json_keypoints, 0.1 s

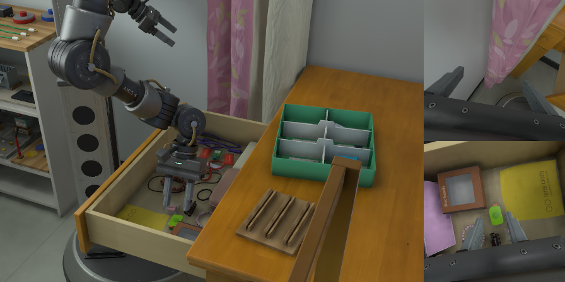R 133 -381 698, -16 -37 -92, -91 40 0, 41. L 129 363 839, 77 -4 -64, -6 -100 -2, 110. Base. Camera 150 -1378 1526, 6 84 -54, 100 -7 0
{"right": {"points": [152.4, -336.8, 808.2, 160.8, -393.4, 698.4, 104.9, -368.7, 698.4]}, "left": {"points": [36.9, 367.9, 915.4, 125.4, 298.6, 838.0, 133.5, 428.3, 840.2]}, "base": [0.0, 0.0, 0.000]}

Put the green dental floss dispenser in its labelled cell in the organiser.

{"right": {"points": [149.1, -343.1, 785.2, 157.7, -399.6, 675.3, 101.7, -375.0, 675.3]}, "left": {"points": [37.1, 368.0, 915.3, 125.5, 298.7, 837.9, 133.7, 428.4, 840.2]}}
